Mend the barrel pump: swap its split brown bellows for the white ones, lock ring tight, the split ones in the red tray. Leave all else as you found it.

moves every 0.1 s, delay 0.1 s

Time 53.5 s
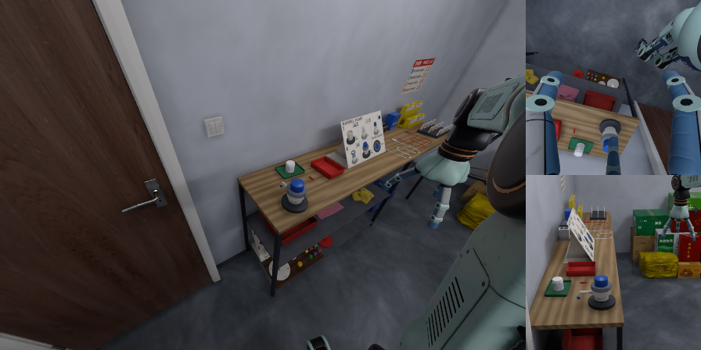C538 R609592338501600500405501468142t500418647i571541647m429541647e555515270

hold
B501499501
B502496502
B504492504
B507487506
B510483508
B512480509
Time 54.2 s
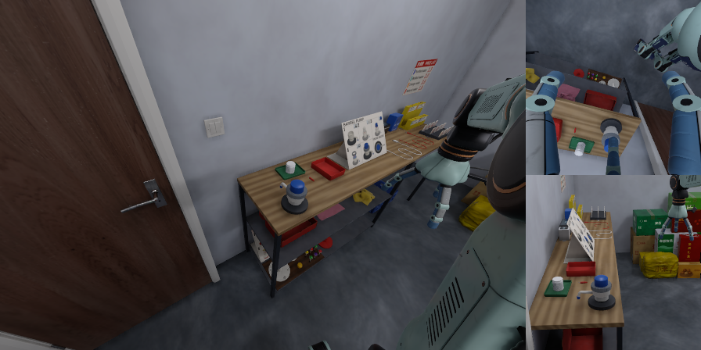C538 R609592338501600501405501468142t500418647i571541647m429541647e555515271

B513477511
B515474512
B517471514
B518469515
B519467516
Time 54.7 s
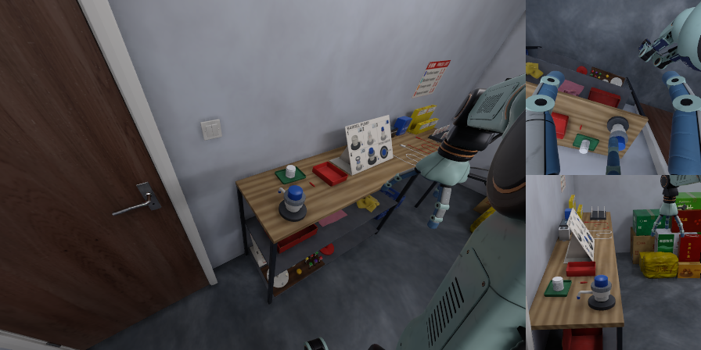C538 R609592338501600501405501468142t500418647i571541647m429541647e555515271

B520465516
B521464517
B522463518
B522462518
B521463518
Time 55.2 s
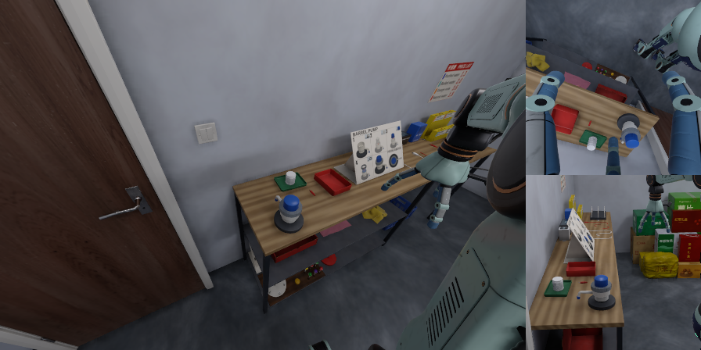C538 R609592338501600501405501468142t500418647i571541647m429541647e555515270

B521464517
B521465517
B520466516
B518468515
B517471514
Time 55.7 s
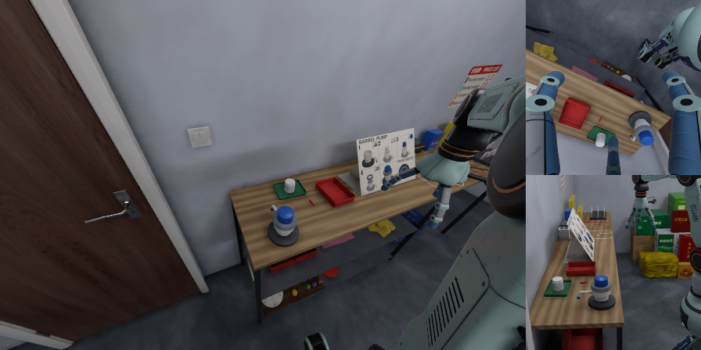C538 R609592338501600500405501468142t500418647i571541647m429541647e555515270

B515473513
B513477511
B512480509
B510483508
B507487507
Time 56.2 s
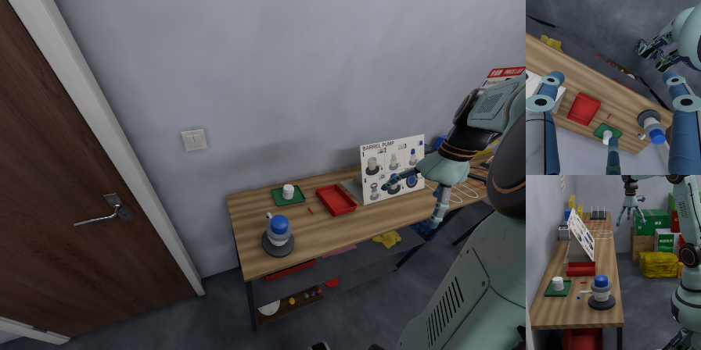C538 R609592338501600500405501468142t500418647i571541647m429541647e555515270

B505491505
B503495502
hold
hold
hold
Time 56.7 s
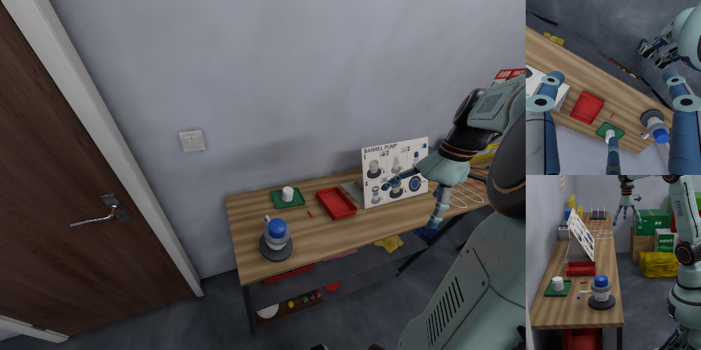C538 R609592338501600500405501468142t500418647i571541647m429541647e555515270

hold
hold
R489500505500513500500t500511500i491495500m509495500
R476500511500528500500t500512500i490494500m510494500
R465500515500539500500t500511500i490495500m509495500
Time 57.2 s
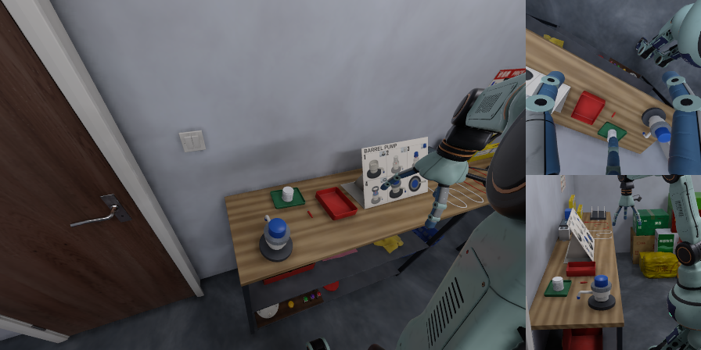C538 R607592339501600501403501476142t500420647i569540647m431540647e554515270

R458500517500547500500t500501501i497498501m503498501
R455500517500550500500t500513502i482489502m518489502
R454500516500551501500t500499499i499499499m502499499
R453500513500551501500t500500498
R453500511500551501500t500502499i497499499m503499499
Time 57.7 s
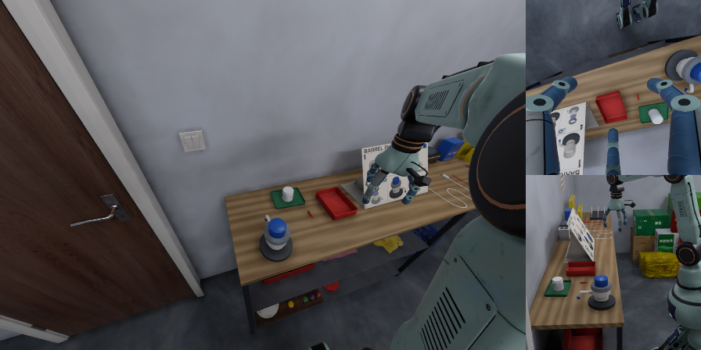C538 R582592348501600500425501566109t500434648i553530648m447530648e549515268

R453499509500551501500t500500499i504503499m496503499
R452500507500552501500
R451500504500552500500
R451500502501551500500t500498500
R452500499501551501500i501500500m499500500
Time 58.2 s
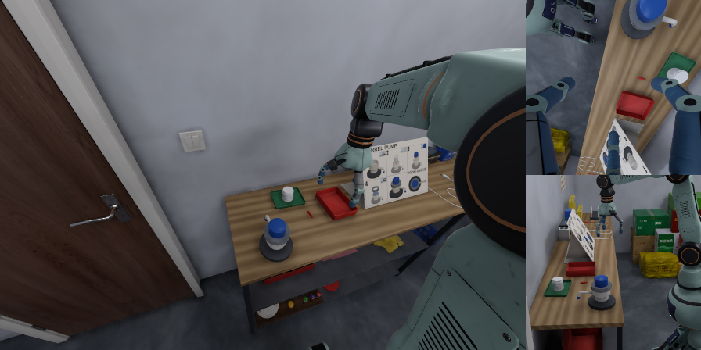C538 R555592352502600500513500599119t500433646i558534647m442534647e545514266

R452501497500552501500
R454505495500551501500
R456511494500550501500
R460521493500551501500
R464531492500552500500
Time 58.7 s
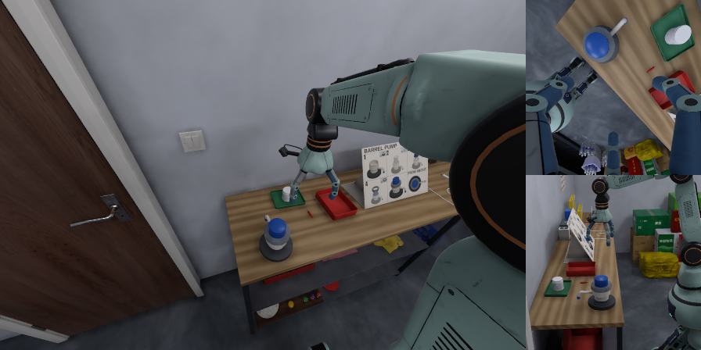C538 R532594350501600500585499553120t500432646i559534647m441534647e544514265

R469536492500552500500
R472537492501550501500
R477532493501542501500
R483525495500533500500
R491514497500519500500
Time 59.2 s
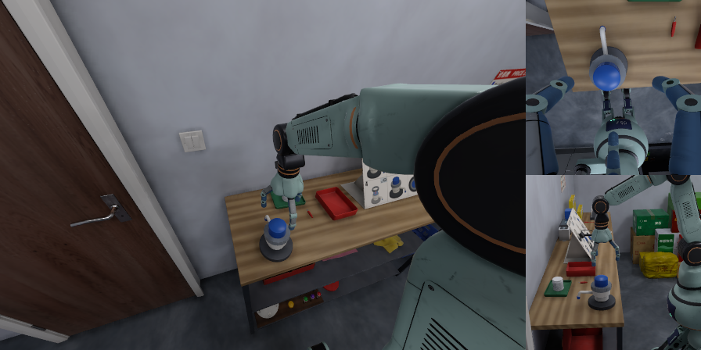C538 R515612346501600500594500465120t500432646i559534647m441534647e541516270

hold
R501500500500500501500
hold
hold
R499511502
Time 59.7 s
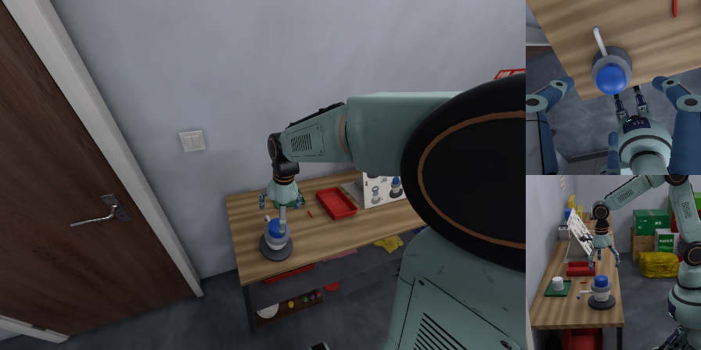C538 R513616345500600500586500450120t500432646i559534647m441534647e540516271

R499523503
R499532505
R499536505
R499537503
R499536502
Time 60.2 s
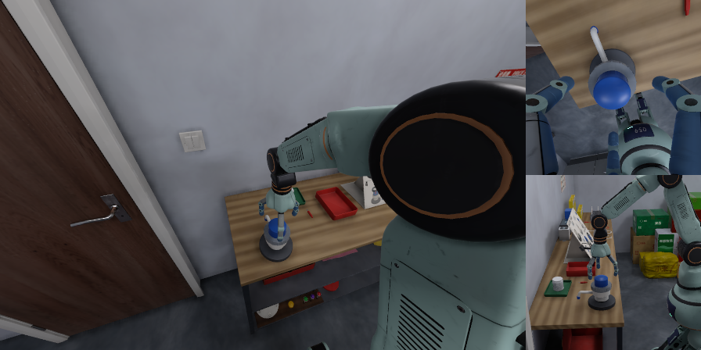C538 R512631347500600499586500450120t500432646i559534647m441534647e536520281

R500530501
R500521500
R500511500
hold
hold
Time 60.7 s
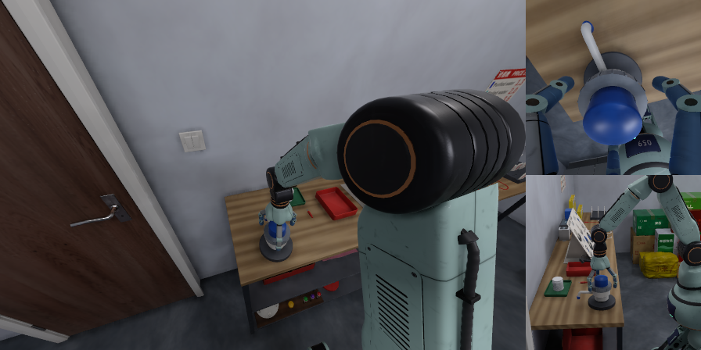C538 R512643348500600500586500450120t500432646i559534647m441534647e534523287

Rt500506500i496498500m504498500
hold
Ri496498500m504498500
Rt500502500i496498500m504498500
Rt500501500i496498500m504497500
Rt500501500i496498500m504497500
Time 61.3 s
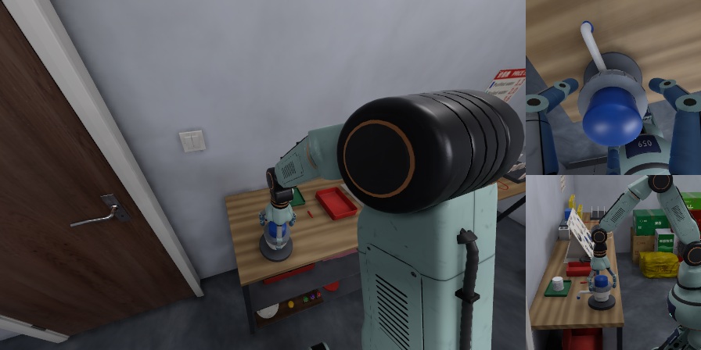C538 R512643348500600500586500450108t500438646i553531647m447531647e534523287

Rt500503500i496497500m504497500
Rt500503500i496497500m504498500
Rt500504500i496497500m505498500
Rt500503500i495498500m505498500
Rt500503500i495498500m501500500
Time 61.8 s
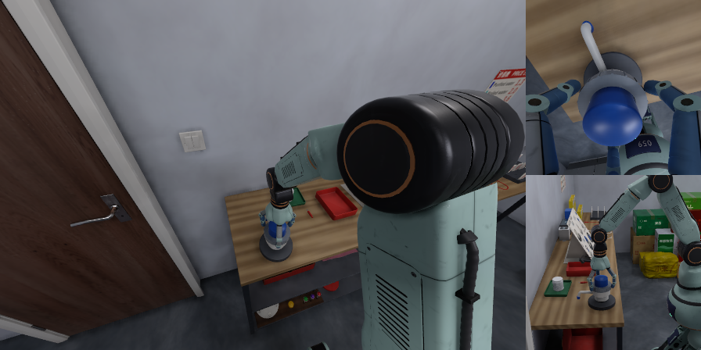C538 R512643348500600500586500450097t500442646i548527647m451528647e534523287

R500500500t500503500i495498500m499500500
Rt500499500i499500500m501500500
Rt500509500i487492499m514492499
Rt500523498i470483493m532482494
Rt500536492i456475483m545474484
Rt500535492i456475482m545474483
Ri456475483m544474484
hold
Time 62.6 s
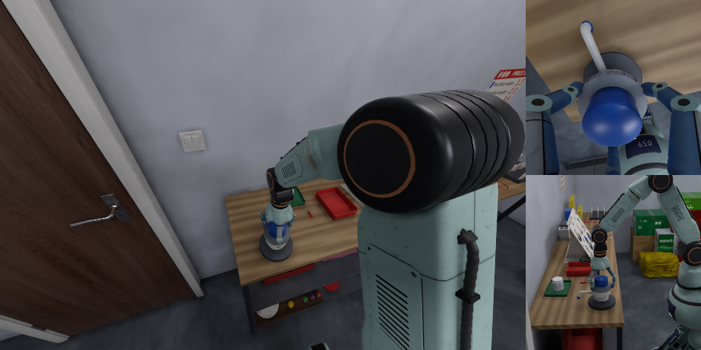C538 R512643347500600500586500450089t500447646i544526646m454527646e534523287

hold
R500500500500494500500
R500501500500486500500
R499501500500476500500
R499501500500468500500i460473483m547477484
R499501500500459500500
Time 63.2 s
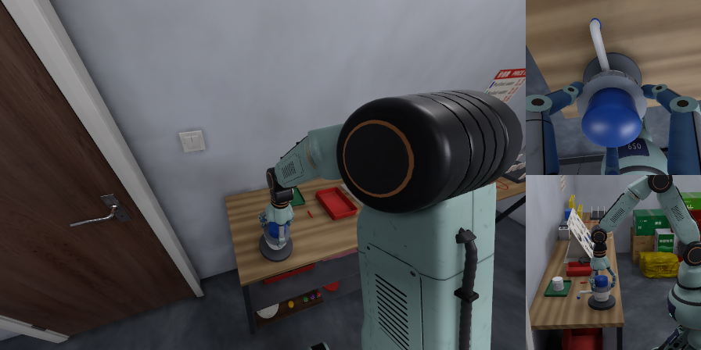C538 R512644348500600500594500467089t500447646i541528646m451525646e534523287

R499501500500450501500
R499500500500447501500
R500499500500447501500
R500499500500448501500
R500499500500448501500
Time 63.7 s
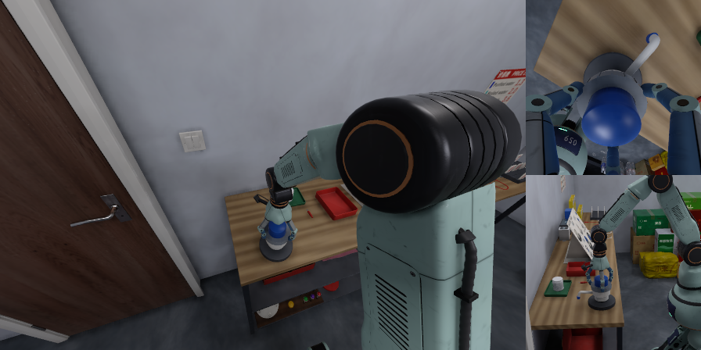C538 R512643348500600500585500553089t500446646i543526646m452526646e534523287

R500499500500449501500
R500499500500449501500
R500499500500449500500
R501499501499449500500i459474483m546477484
R501499501499449501500
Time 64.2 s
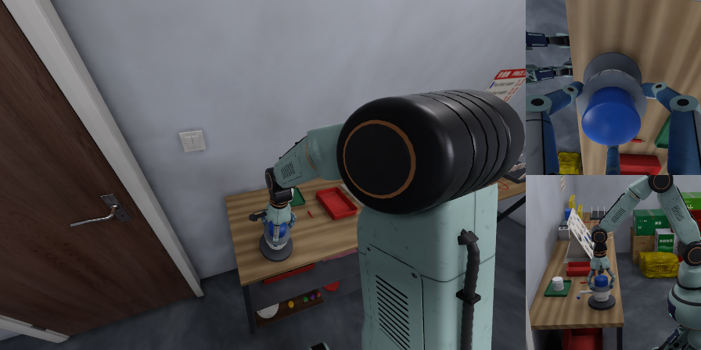C538 R511643348501600501493499600089t500446646i543525646m453526646e534523287

R501499501499448501500
R500499501499448501500
R500499501499450500500i456476483
R500499501500449500500
R500499501500448501500i456477483m543475485
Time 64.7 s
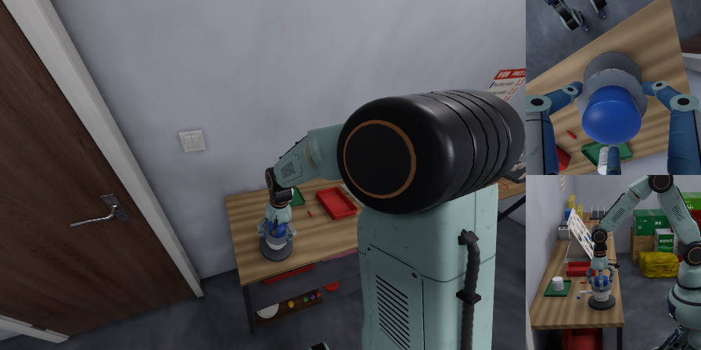C538 R511643348500600500419500558089t500446646i545524646m455527646e534523286

R501499501499449500500
R501500501499449500500
R500500501500449500500
R500499502500448500500
R500500502499449500500
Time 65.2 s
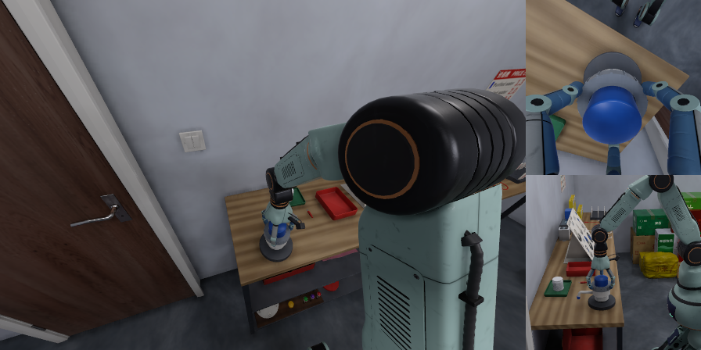C538 R511643347500600501406500465089t500446646i545525646m455527646e534522286

R500500502500451500500
R500499502500456500500
R500500502500465500500t500526496i465482490m534479491
R500500502500480500500t500509500i488493499m512493499
Rt500499500i501500500m499500500
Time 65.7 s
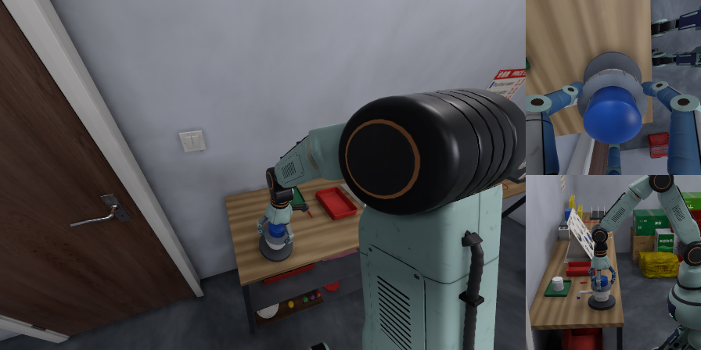C538 R512643347500600500465500406089t500447646i545525646m455528646e534522286

Rt500497500i503501500m498501500
Rt500495500i504501500m496502500
Rt500490500i508505500m492503500
Rt500493500i508505500
Rt500497500i505504500m496501500
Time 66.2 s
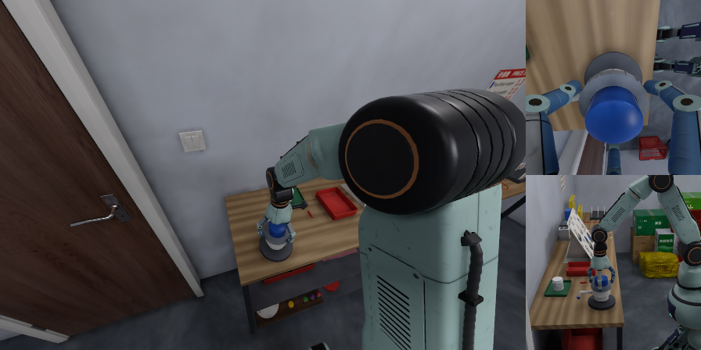C538 R512643348500600500470500405101t500441646i550528647m450530646e534523286

Ri501501500
hold
R500500500500502500500
R500500500500514500500
R500500500500528500500
